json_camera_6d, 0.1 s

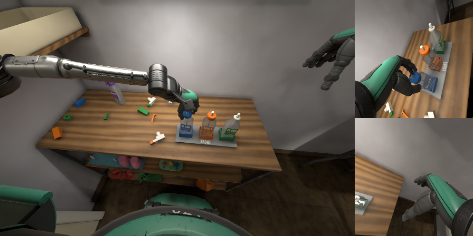R 398 -128 337, 2 62 78, 28 -75 59, 96, tips 15 -12 123, 21 106 124, 4 106 125, -13 107 122, -28 104 102. L 42 -18 492, 1 63 78, -77 50 -40, 40, tips 15 -19 125, 24 -74 125, 7 -75 126, -10 -40 66, -21 -39 60. Base. Camera 545, -1 -62 -78
{"right": {"position": [0.398, -0.128, 0.337], "rotation": [-0.960, -0.210, 0.185, 0.279, -0.755, 0.594], "gripper": 0.096, "thumb": [0.015, -0.012, 0.123], "index": [0.021, 0.106, 0.124], "middle": [0.004, 0.106, 0.125], "ring": [-0.013, 0.107, 0.122], "little": [-0.028, 0.104, 0.102]}, "left": {"position": [0.042, -0.018, 0.492], "rotation": [0.636, 0.599, -0.488, -0.772, 0.498, -0.395], "gripper": 0.040, "thumb": [0.015, -0.019, 0.125], "index": [0.024, -0.074, 0.125], "middle": [0.007, -0.075, 0.126], "ring": [-0.010, -0.040, 0.066], "little": [-0.021, -0.039, 0.060]}, "base": [0.000, 0.000, 0.000]}

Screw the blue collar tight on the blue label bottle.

{"right": {"position": [0.398, -0.127, 0.337], "rotation": [-0.960, -0.210, 0.186, 0.280, -0.755, 0.594], "gripper": 0.096, "thumb": [0.015, -0.012, 0.123], "index": [0.021, 0.106, 0.124], "middle": [0.004, 0.106, 0.125], "ring": [-0.013, 0.107, 0.122], "little": [-0.028, 0.104, 0.102]}, "left": {"position": [0.043, -0.019, 0.493], "rotation": [0.907, 0.324, -0.267, -0.420, 0.711, -0.564], "gripper": 0.040, "thumb": [0.015, -0.019, 0.125], "index": [0.024, -0.074, 0.125], "middle": [0.007, -0.075, 0.126], "ring": [-0.010, -0.041, 0.066], "little": [-0.021, -0.039, 0.060]}, "base": [0.000, 0.000, 0.000]}
